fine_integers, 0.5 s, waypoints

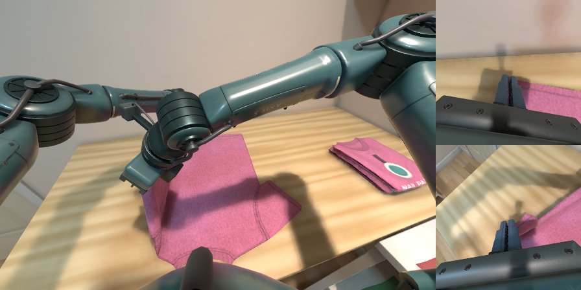R 352 136 933, 25 56 -79, 91 -41 0, 3. L 700 105 840, 57 18 -80, -1 -97 -23, 4. Base. Camera 115 -8 1204, 78 -7 -63, -9 -100 0
35192,13638,93255,-22517,-14566,-7683,321,70019,10468,84042,-27902,1183,-8699,436,0,0,0

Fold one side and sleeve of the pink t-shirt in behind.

35026,11846,92855,-22516,-14561,-7682,69,70145,9653,83842,-27684,1291,-8530,632,-54,12,0
